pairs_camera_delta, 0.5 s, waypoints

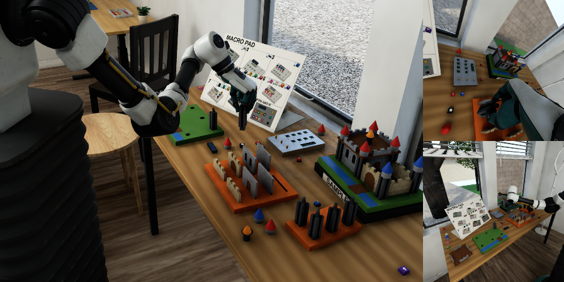R 100 -100 1267, 0 86 51, 96 15 -25, 7, tips 16 30 124, 16 60 125, 7 45 63, -10 43 56, -22 42 51. Base. Camera 728, 0 -87 -50

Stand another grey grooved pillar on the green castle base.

position x=+1 y=+0 z=+0 grip=-7 thumb thumb_x=+2 thumb_y=+16 thumb_z=-4 index index_x=+2 index_y=-15 index_z=-5 middle middle_x=+0 middle_y=+0 middle_z=+1 ring ring_x=+0 ring_y=+0 ring_z=+0 little little_x=+0 little_y=+0 little_z=+0 | base forward=-15 left=+13 turn_left=+8.0
